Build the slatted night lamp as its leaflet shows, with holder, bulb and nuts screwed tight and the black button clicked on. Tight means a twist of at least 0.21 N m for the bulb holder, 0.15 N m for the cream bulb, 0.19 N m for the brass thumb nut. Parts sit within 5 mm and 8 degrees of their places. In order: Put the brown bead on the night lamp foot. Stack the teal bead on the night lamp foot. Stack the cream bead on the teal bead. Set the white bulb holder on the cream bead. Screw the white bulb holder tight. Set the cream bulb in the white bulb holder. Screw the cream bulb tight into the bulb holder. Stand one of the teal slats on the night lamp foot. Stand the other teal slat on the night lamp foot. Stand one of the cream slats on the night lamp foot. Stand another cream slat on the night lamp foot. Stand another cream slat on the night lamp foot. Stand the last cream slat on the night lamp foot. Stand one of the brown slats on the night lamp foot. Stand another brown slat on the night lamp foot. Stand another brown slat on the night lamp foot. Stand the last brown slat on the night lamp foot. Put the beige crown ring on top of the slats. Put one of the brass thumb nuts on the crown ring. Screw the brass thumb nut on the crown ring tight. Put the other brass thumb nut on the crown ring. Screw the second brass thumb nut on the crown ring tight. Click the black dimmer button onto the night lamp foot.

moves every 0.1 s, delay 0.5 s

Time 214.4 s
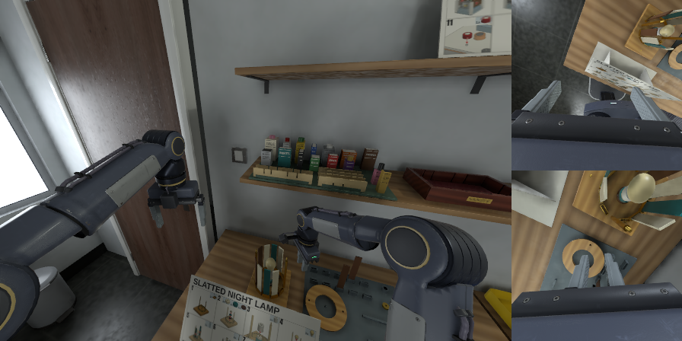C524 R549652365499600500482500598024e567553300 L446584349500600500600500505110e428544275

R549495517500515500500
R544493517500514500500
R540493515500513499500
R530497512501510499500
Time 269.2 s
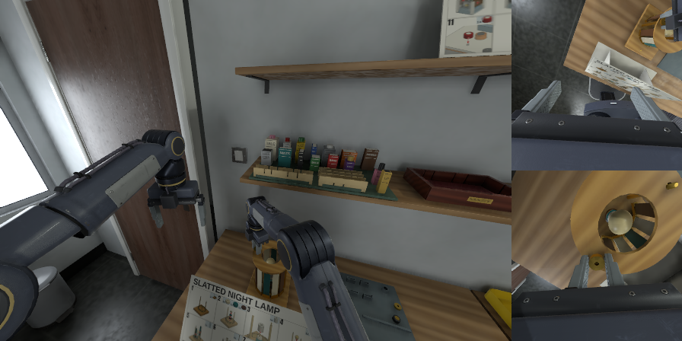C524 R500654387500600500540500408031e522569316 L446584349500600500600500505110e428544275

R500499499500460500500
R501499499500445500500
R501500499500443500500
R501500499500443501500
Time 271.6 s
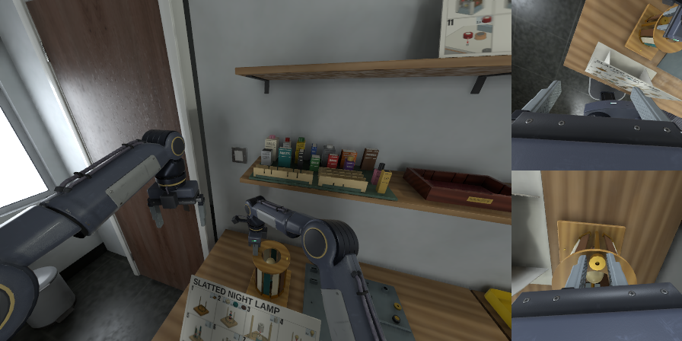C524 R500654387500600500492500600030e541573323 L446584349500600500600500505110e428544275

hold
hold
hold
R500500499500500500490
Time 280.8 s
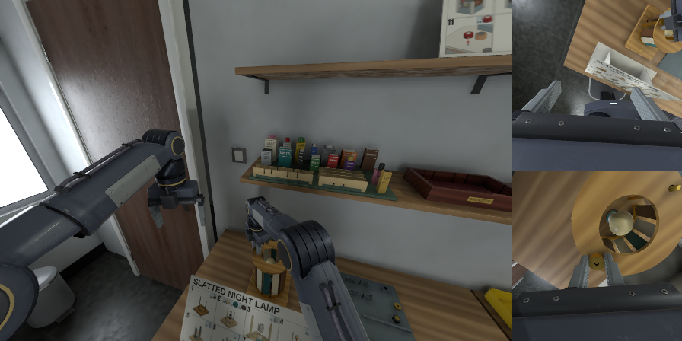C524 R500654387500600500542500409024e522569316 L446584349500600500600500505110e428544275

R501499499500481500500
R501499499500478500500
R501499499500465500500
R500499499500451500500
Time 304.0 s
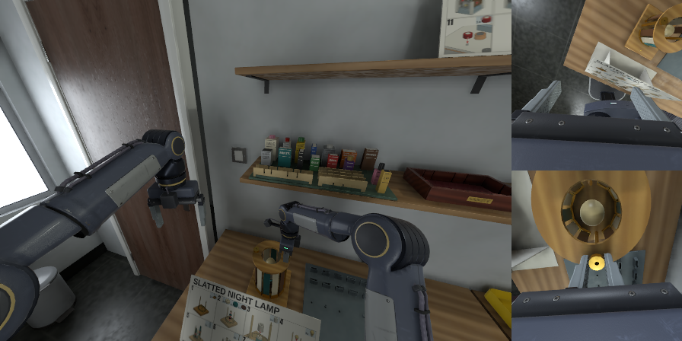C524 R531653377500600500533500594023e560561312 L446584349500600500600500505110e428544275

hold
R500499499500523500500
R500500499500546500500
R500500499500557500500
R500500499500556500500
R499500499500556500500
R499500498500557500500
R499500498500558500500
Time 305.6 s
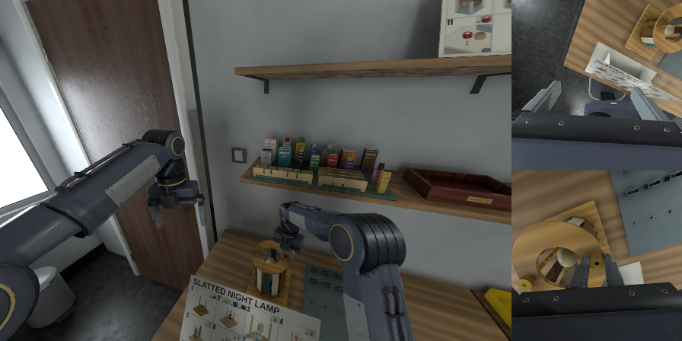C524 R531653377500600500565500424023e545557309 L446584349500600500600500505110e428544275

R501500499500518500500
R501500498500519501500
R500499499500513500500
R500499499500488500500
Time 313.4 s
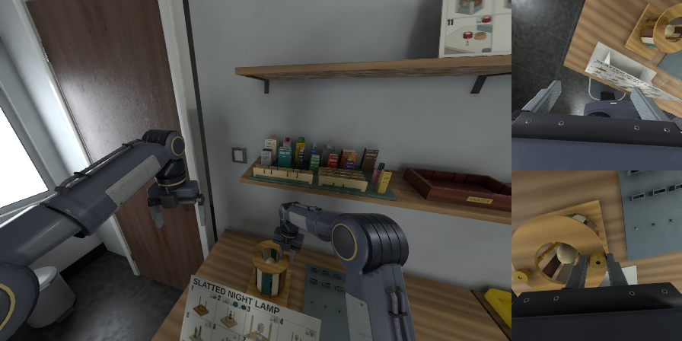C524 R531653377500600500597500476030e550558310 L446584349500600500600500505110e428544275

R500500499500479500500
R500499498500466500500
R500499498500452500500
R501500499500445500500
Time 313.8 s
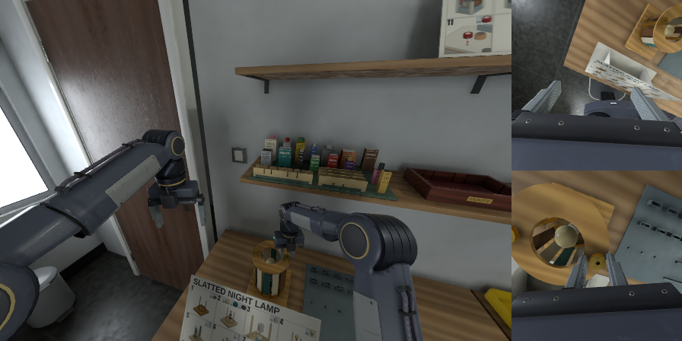C524 R531653377500600500598500518030e553559311 L446584349500600500600500505110e428544275

R501500500500443500500
R500499499500442500500
R500499499500443500500
R500499499500443500500
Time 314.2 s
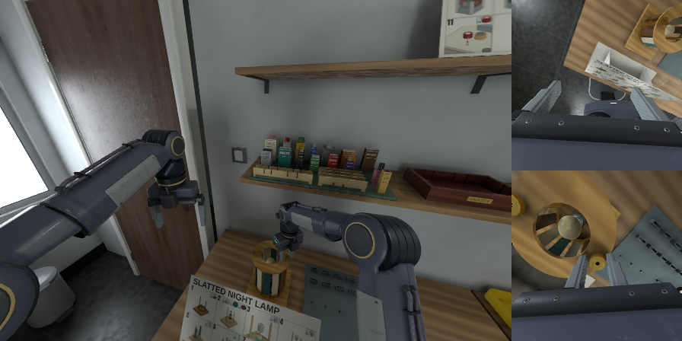C524 R530653377500600500582500557030e557560311 L446584349500600500600500505110e428544275

R500500499500443500485
R500499499500442500500
R500499499500447500500
R500499499500466500500
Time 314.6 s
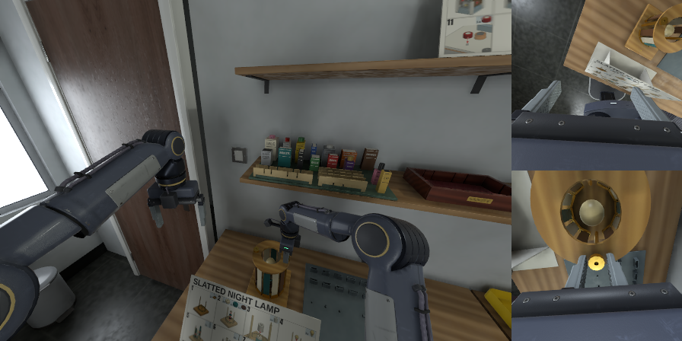C524 R530653377500600500513500599030e563562313 L446584349500600500600500505110e428544275

R500500499500487500500
hold
hold
hold
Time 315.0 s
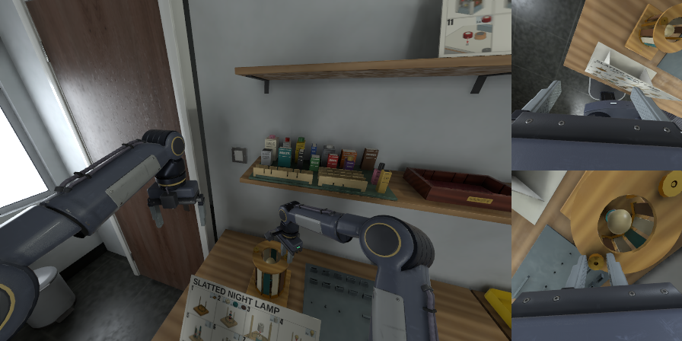C524 R531653377500600500429500570030e567565314 L446584349500600500600500505110e428544275

hold
R499499500501523501500
R499499500501547501500
R499499500501557500500
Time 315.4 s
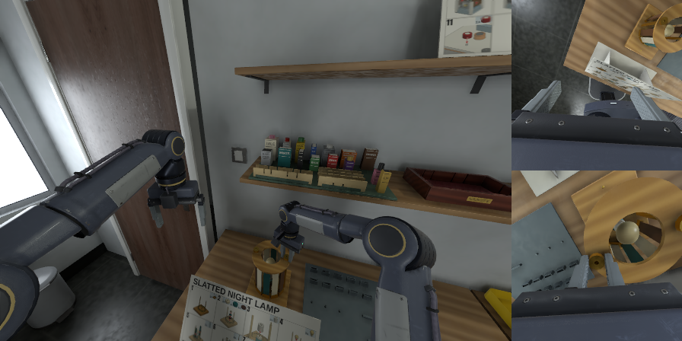C524 R531653377501600499421501562024e568565315 L446584349500600500600500505110e428544275

R499499500501558500500
R499499499501559500500
R499499499500559500500
R499499499500558500500
R499499499500557500500
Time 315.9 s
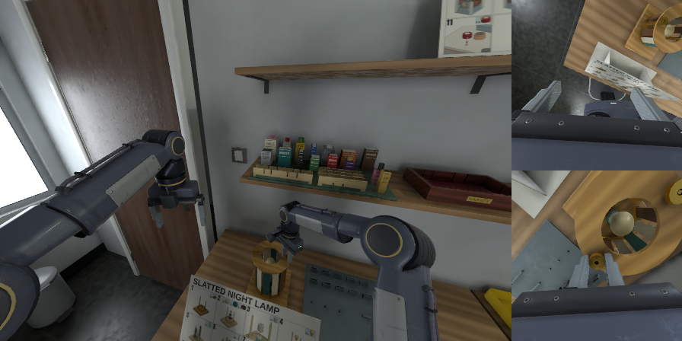C524 R531653377500600500462500593024e565563314 L446584349500600500600500505110e428544275

R499499499500558500500
R499499499501557500500
R499499499501556500500
R499499499500554500500
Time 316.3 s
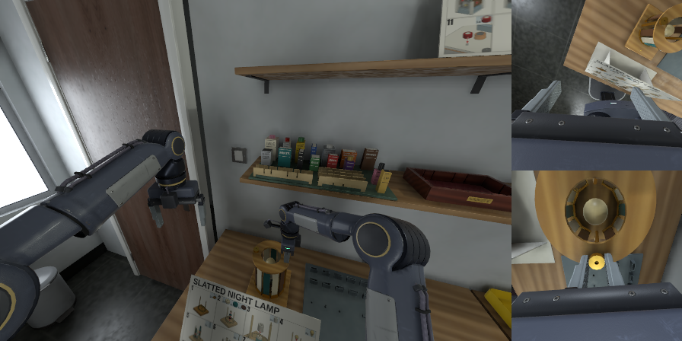C524 R531653377500600500544500590024e559561312 L446584349500600500600500505110e428544275

R499499499500542500500
R499499499500528500500
R499499499500520500500
R499499499500518500500
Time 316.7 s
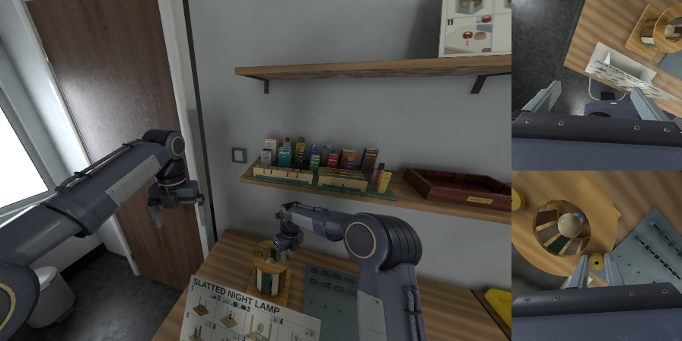C524 R531653377500600500596500527024e553559311 L446584349500600500600500505110e428544275

R498499499501519500500
R498499499501519500500
R498499499500518500500
R498499499500518501500
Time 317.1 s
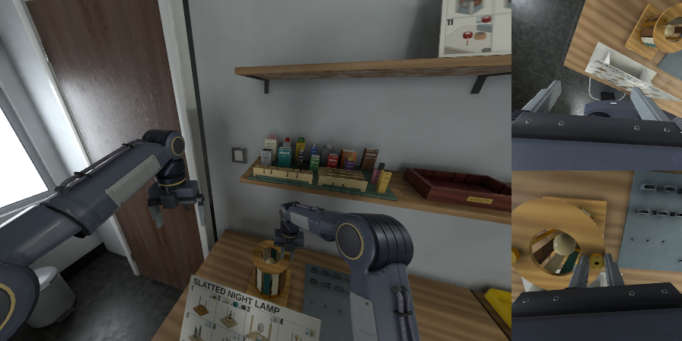C524 R531653377500600500598500479024e550558310 L446584349500600500600500505110e428544275

R498499499500518501500
R498499499500519500500
R498499499500519500500
R498499499501521501500
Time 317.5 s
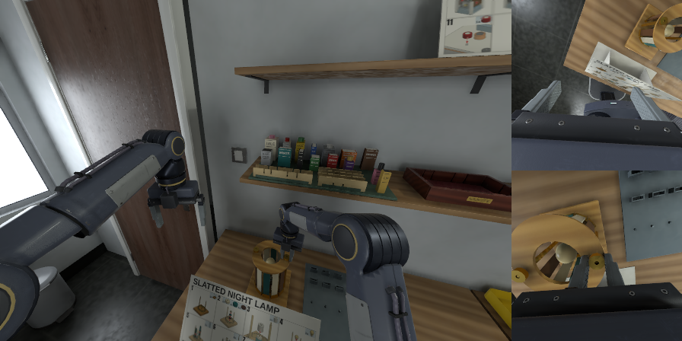C524 R531653377501600500587499450024e547558310 L446584349500600500600500505110e428544275

R498499499501533501500
R498499499500545500515
R498499499500540500507
R499499500501527500500
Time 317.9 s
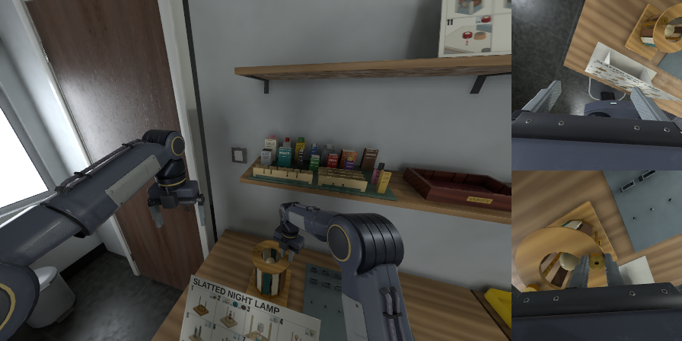C524 R531653377501600500569499427024e545557309 L446584349500600500600500505110e428544275

R501500499500520500500
R501500499500519501500
R500499499500519500500
R500499499500514500500
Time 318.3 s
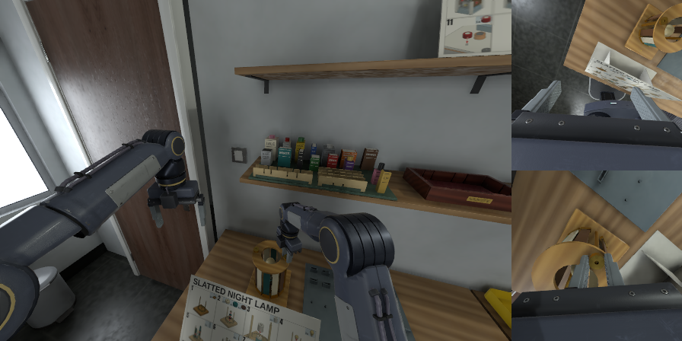C524 R530653377500600500521500402038e540557308 L446584349500600500600500505110e428544275

R500499499500487500500
R501500499500460500500
R501499499500446500500
R501499499500442500500
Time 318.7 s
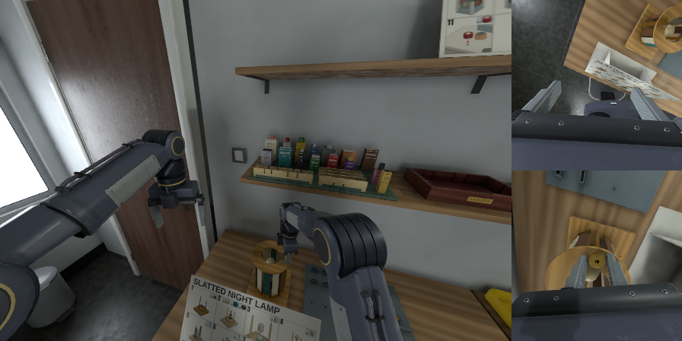C524 R531653377500600500496500400031e538557308 L446584349500600500600500505110e428544275

R501499499500442500500
R500499499500445500500
R500499499500458500500
R500499499500472500500
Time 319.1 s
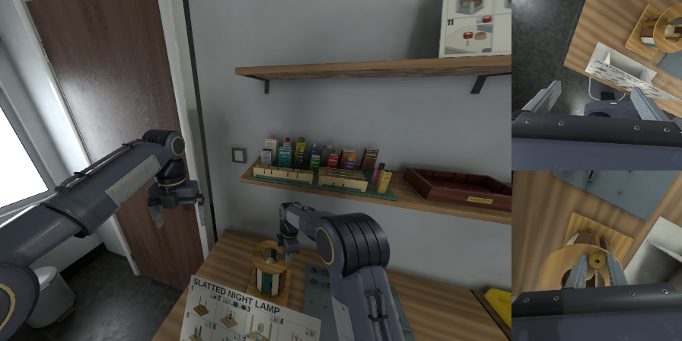C524 R530653377500600500548500412031e541557309 L446584349500600500600500505110e428544275

R500500499500480500500
R500499499500481501500
R501499499500482500500
R501499499500479500500
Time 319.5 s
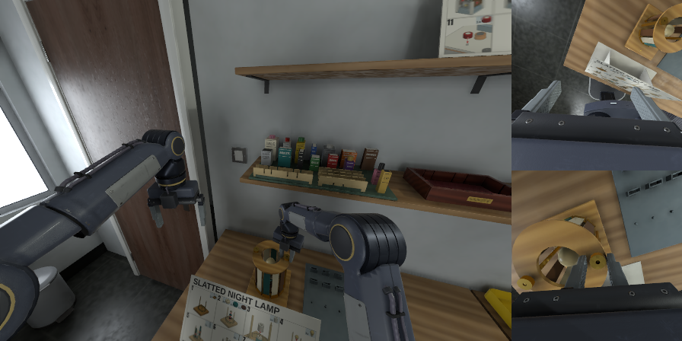C524 R530653377500600500591500459031e548558310 L446584349500600500600500505110e428544275

R500500499500466500500
R500500499500452500500
R500499498500445500500
R500499498500442500500
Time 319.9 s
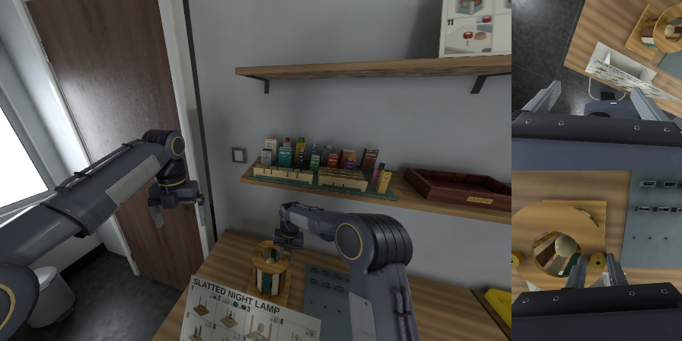C524 R531653377500600500599500487031e551558310 L446584349500600500600500505110e428544275

R500499499500442500500
R500500499500443500500
R500500499500443500500
R500500499500444500500
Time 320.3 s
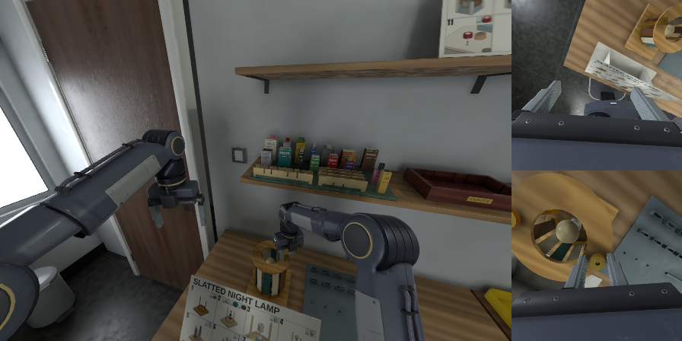C524 R531653377500600500588500548031e555559311 L446584349500600500600500505110e428544275

R500499499500442500500
R500499499500443500484
R501499499500443500500
R501499500500446500500
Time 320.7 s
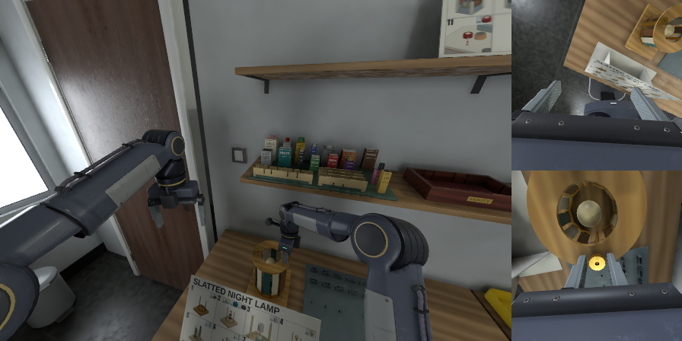C524 R530653377500600500523500597031e561561312 L446584349500600500600500505110e428544275

R500499499500466500500
R499499500501487500500
hold
hold
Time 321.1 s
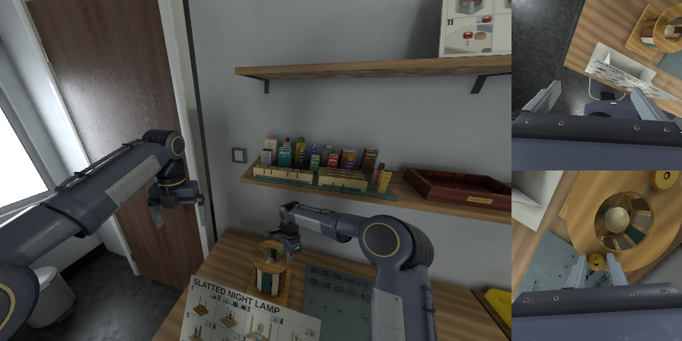C524 R531653377500600500435500576030e566564314 L446584349500600500600500505110e428544275

hold
hold
R499499500500524501500
R499499500501547501500
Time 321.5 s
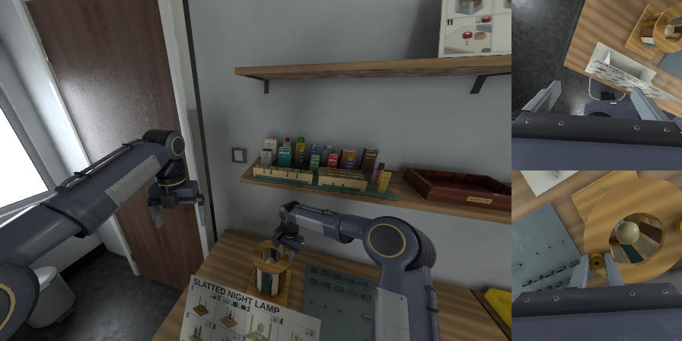C524 R531653377501600500421501561024e568565315 L446584349500600500600500505110e428544275

R499499500501557500500
R499499499501558500500
R499499499500558500500
R499499499500557500500
R499499499500558500500
R499499499500558500500
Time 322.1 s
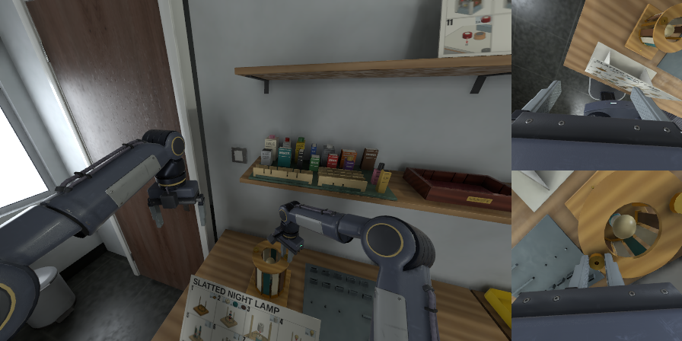C524 R531653377500600500453500588024e565563314 L446584349500600500600500505110e428544275

R499499499500556500500
R499499499500557500500
R499499499500558500500
R499499498501554500500
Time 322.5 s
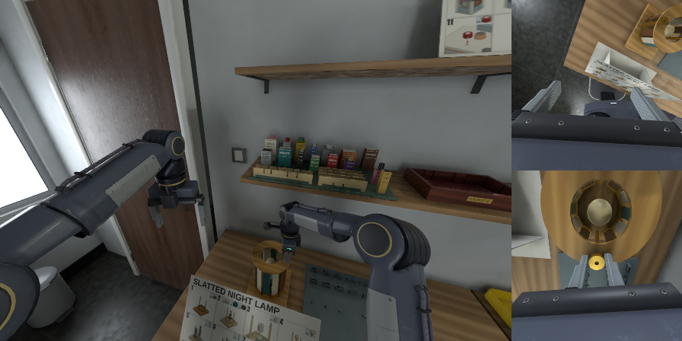C524 R531653377500600500535500594024e559561312 L446584349500600500600500505110e428544275

R499499498501542500500
R499499498500528500500
R499499498499521500500
R498499498500519500500
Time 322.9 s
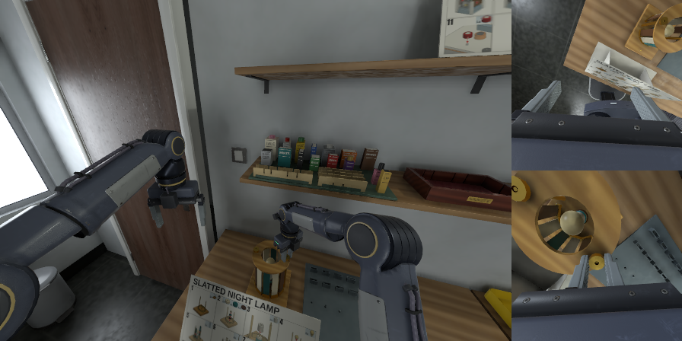C524 R531653377500600500593500537024e554559311 L446584349500600500600500505110e428544275

R498499498500518500500
R498499498500518501500
R498499498500519501500
R498499498500519500500
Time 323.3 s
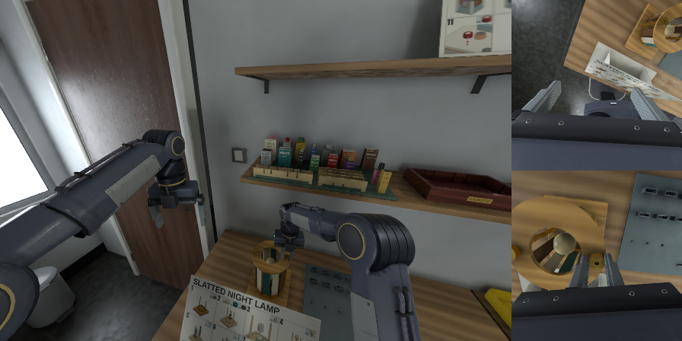C524 R531653377500600500598500482024e550558310 L446584349500600500600500505110e428544275

R498499498500518500500
R498499499500518501500
R498499499500518501500
R498499499500518501500
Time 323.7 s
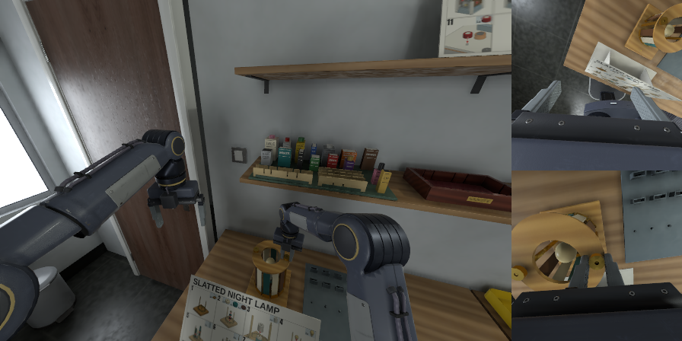C524 R531653377500600500590500456024e547557309 L446584349500600500600500505110e428544275

R498499499500519500500
R498499499500519500500
R498499499500519501500
R499499499500519501500
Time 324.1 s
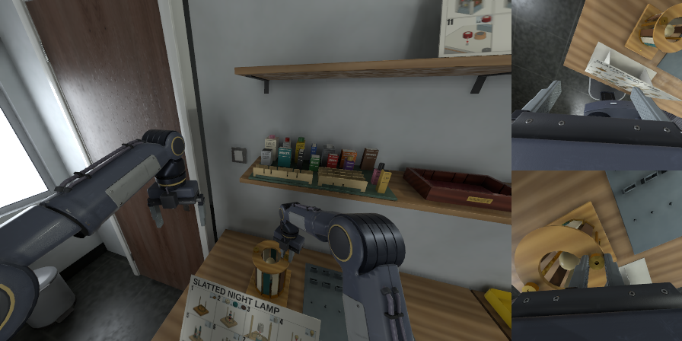C524 R531653377500600500574500433023e545557309 L446584349500600500600500505110e428544275

R499499499500519500500
R499499499500521500514
R499499499500534500508
R499499499500543500500
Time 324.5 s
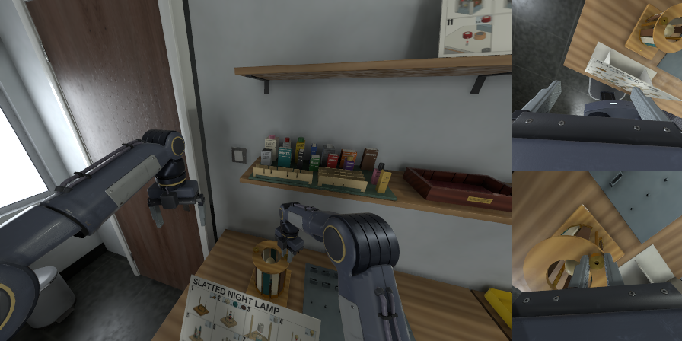C524 R531653377501600500553500415023e543557309 L446584349500600500600500505110e428544275

R499499499500525500500
R500499499500499500500
R501500499500484500500
R501500499501481500500
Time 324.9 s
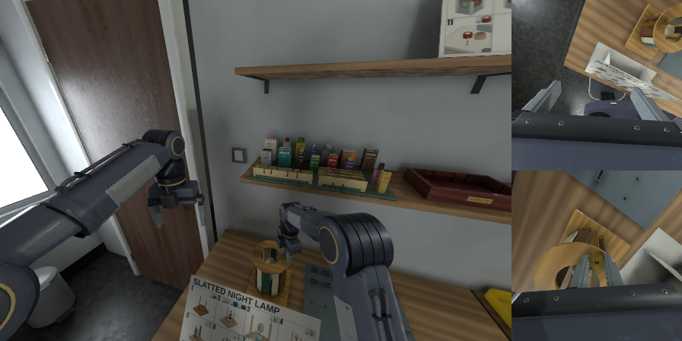C524 R531653377500600500524500403023e539557308 L446584349500600500600500505110e428544275

R500499499501480500500
R501499499500478500500
R501500499499465500500
R501500499500451500500
